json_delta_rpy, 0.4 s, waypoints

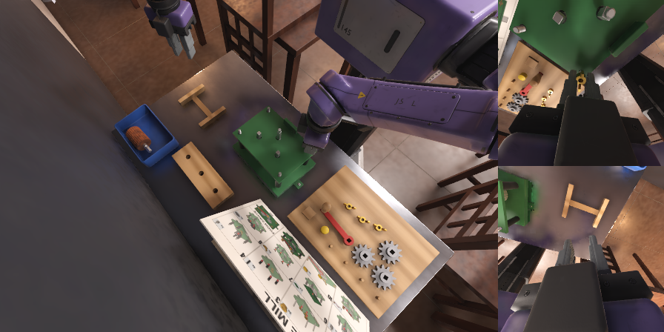R 495 -278 262, 0 1 -100, 54 -84 -1, 28. L 370 106 153, 0 0 -100, -83 -55 0, 17. Base. Camera 633 249 736, -16 -32 -93, -80 59 -6

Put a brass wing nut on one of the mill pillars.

{"right": {"position": {"x": 0.6, "y": 0.1, "z": -0.3}}, "left": {"position": {"x": 0.1, "y": 0.0, "z": -12.3}, "rotation": {"roll": -0.2, "pitch": 0.1, "yaw": -0.8}, "grip": 0.00}}
